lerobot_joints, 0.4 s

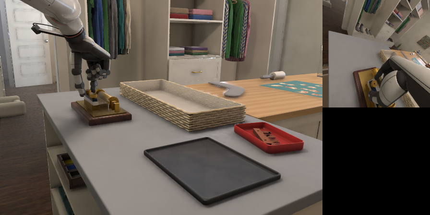R joints -2 13 92 -16 44 -5, 719 27 87, 0 -1 -100, 100 -4 0, 25, tips 22 34 176, 22 99 178, 9 62 105, -14 57 93, -31 55 85. Torso joints 369. Camera -135 -503 287, 92 28 -26, 29 -96 2
{"j1.pos": -1.5, "j2.pos": 13.1, "j3.pos": 92.3, "j4.pos": -16.1, "j5.pos": 43.8, "j6.pos": -5.0, "grip.pos": 18, "thumb_x.pos": 21.6, "thumb_y.pos": 33.7, "thumb_z.pos": 176.2, "index_x.pos": 21.8, "index_y.pos": 98.8, "index_z.pos": 177.7, "middle_x.pos": 9.0, "middle_y.pos": 61.6, "middle_z.pos": 105.5, "ring_x.pos": -13.9, "ring_y.pos": 57.2, "ring_z.pos": 93.5, "little_x.pos": -30.7, "little_y.pos": 55.1, "little_z.pos": 84.8, "t1.pos": 369.1}

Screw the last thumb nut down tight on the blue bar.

{"j1.pos": -1.5, "j2.pos": 13.2, "j3.pos": 92.3, "j4.pos": -16.0, "j5.pos": 43.8, "j6.pos": -5.0, "grip.pos": 6, "thumb_x.pos": 21.7, "thumb_y.pos": 43.0, "thumb_z.pos": 176.3, "index_x.pos": 21.9, "index_y.pos": 89.0, "index_z.pos": 177.9, "middle_x.pos": 8.8, "middle_y.pos": 62.0, "middle_z.pos": 104.9, "ring_x.pos": -14.0, "ring_y.pos": 56.9, "ring_z.pos": 92.7, "little_x.pos": -30.1, "little_y.pos": 55.2, "little_z.pos": 84.4, "t1.pos": 369.1}
